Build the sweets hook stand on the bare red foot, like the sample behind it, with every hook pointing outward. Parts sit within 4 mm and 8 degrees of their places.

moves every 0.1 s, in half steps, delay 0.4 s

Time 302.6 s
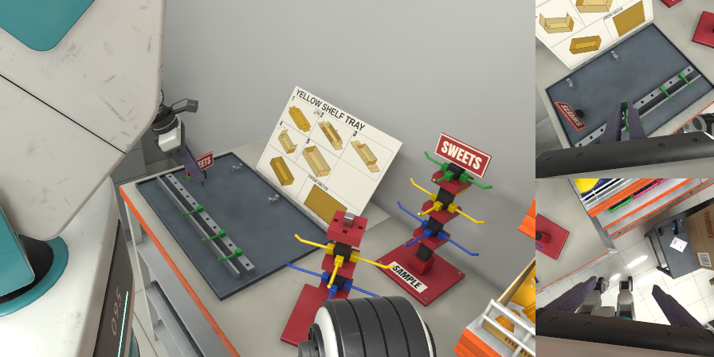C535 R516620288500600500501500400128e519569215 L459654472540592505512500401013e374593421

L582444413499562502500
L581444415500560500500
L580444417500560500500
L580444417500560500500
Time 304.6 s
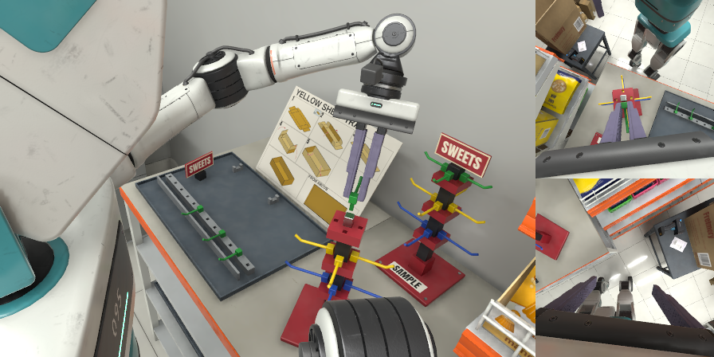C535 R516620288500600500501500400128e519569215 L539604391485593466408500538013e478566425

hold
hold
L500502500
L502506501
L501510503500502500500
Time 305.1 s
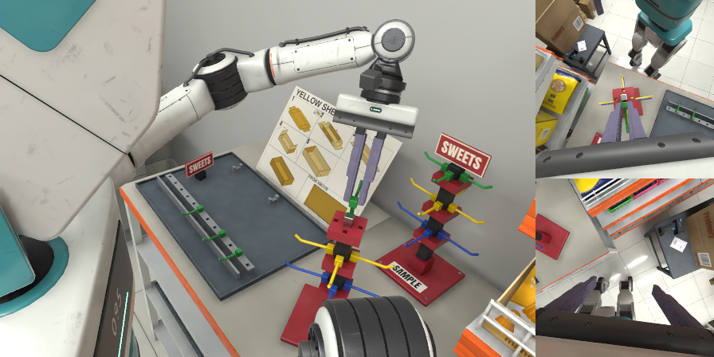C535 R516620288500600500501500400128e519569215 L539605391486593465408500538013e478567426

L502512501
L500512500
L500512500
L500512500
L500512500
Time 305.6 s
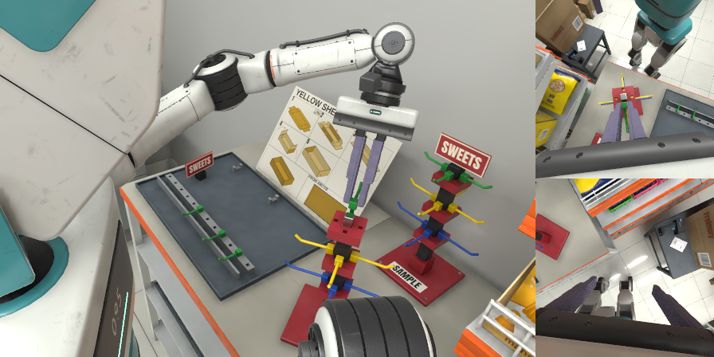C535 R516620288500600500501500400128e519569215 L539607391486593466408500539013e478567426

L500510500
L498510499
L498512499
L500510500500500500517
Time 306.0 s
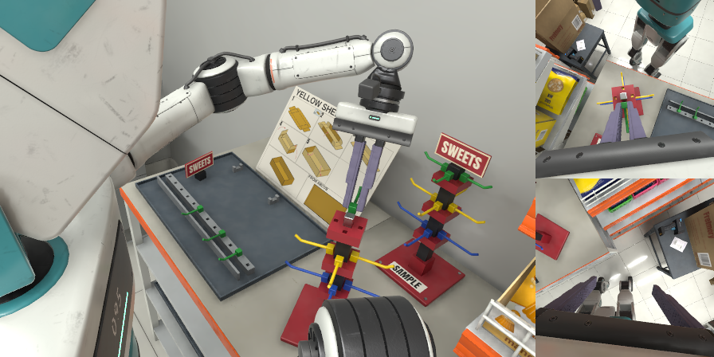C535 R516620288500600500501500400128e519569215 L539609391486593466408500539013e478568426

hold
L500502500
hold
hold
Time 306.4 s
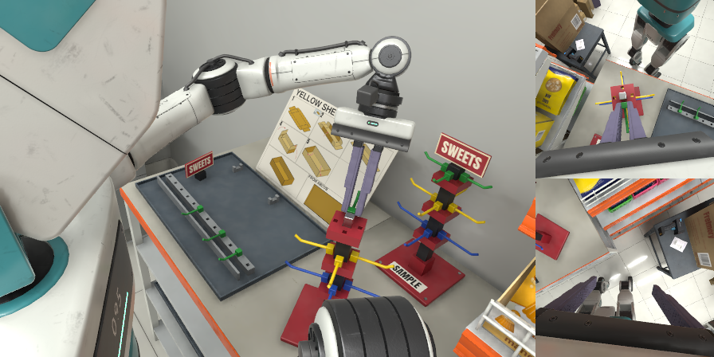C535 R516620288500600500501500400128e519569215 L539612391486593466408500539013e477570427

hold
hold
hold
L501484507
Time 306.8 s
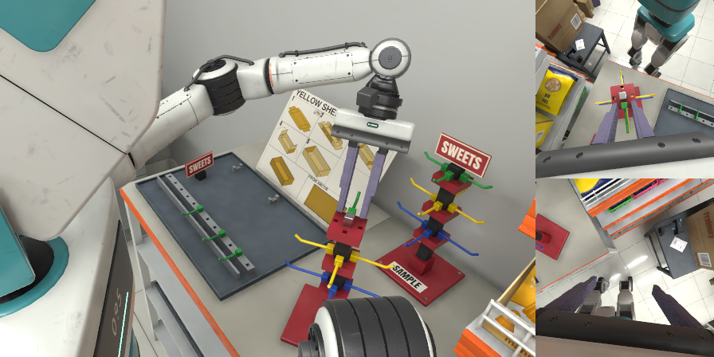C535 R516620288500600500501500400128e519569215 L539612391486593466408500539030e477570427

L500470515503500499500
L483478530506504496500
L461496544511510494500e461492529
L434522561517516492500e433502547
L416542568519520491500
L408554571520520489500
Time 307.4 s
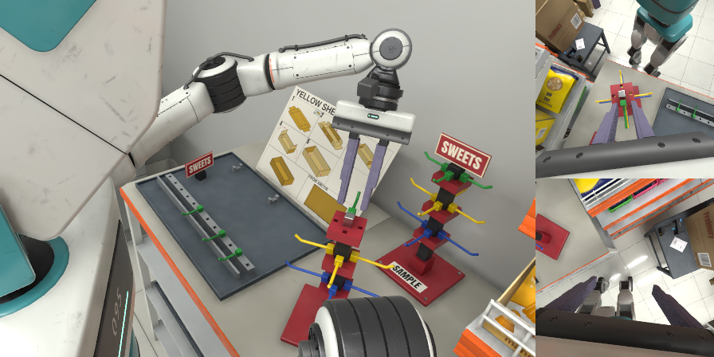C535 R516620288500600500501500400128e519569215 L539608394486593467408500539030e478569427

L405558572521522487500
L409564569521522487500
L415570565521520487500
L418576562518518488500
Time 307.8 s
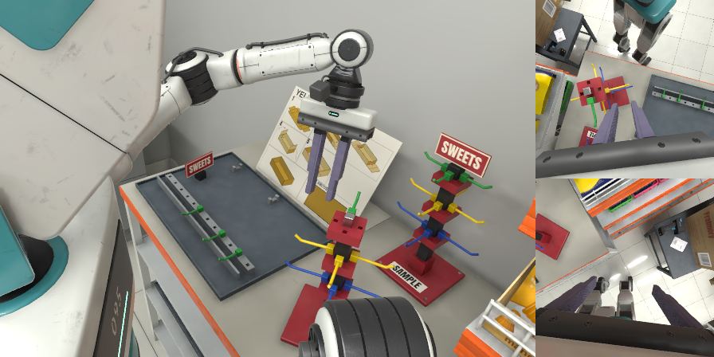C535 R516620288500600500501500400128e519569215 L523614407489598481414500550030e464570436

L421582561516518488500
L424586558515518487500
L426588555515518487500
L428590554513518486500e373522466
